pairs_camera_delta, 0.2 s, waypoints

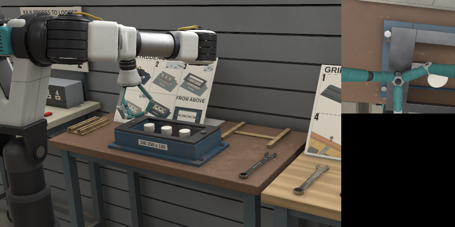R -136 35 1735, 6 95 30, 52 23 -83, 13, tips 0 -13 167, 11 6 167, -11 6 167. Base. Camera 1467, -6 -95 -30

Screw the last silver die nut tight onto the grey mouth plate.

position x=+1 y=+13 z=+4 rotation rx=-0.1 ry=+0.5 rz=+0.1 grip=-13 thumb thumb_x=+0 thumb_y=+3 thumb_z=-2 index index_x=-3 index_y=-3 index_z=-2 middle middle_x=+4 middle_y=-2 middle_z=-2 | base forward=+0 left=+0 turn_left=+0.0
